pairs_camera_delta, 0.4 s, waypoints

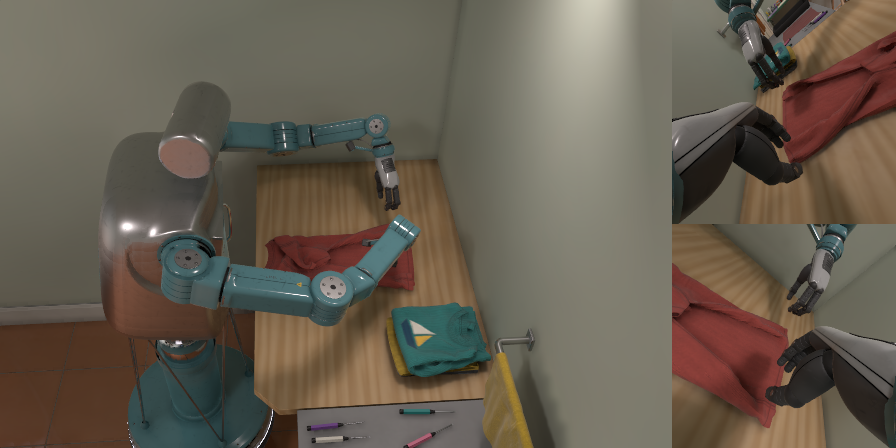R 160 85 1838, -1 71 70, 19 -69 70, 36, tips 15 22 125, 21 73 125, 4 72 125. L 142 -68 1992, -2 71 71, -40 -65 64, 37, tips 15 -21 124, 21 -73 125, 4 -73 125. Base. Camera 2220, 2 -71 -71

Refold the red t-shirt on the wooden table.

R: position x=+0 y=+0 z=-1 rotation rx=+0.0 ry=+0.1 rz=+0.0 grip=-1 thumb thumb_x=+0 thumb_y=+0 thumb_z=+0 index index_x=+0 index_y=+0 index_z=+0 middle middle_x=+0 middle_y=+0 middle_z=+0 | L: position x=-1 y=+0 z=-1 grip=+1 thumb thumb_x=+0 thumb_y=-1 thumb_z=+0 index index_x=+0 index_y=+0 index_z=+0 middle middle_x=+0 middle_y=+0 middle_z=+0 | base forward=+28 left=+9 turn_left=+0.0
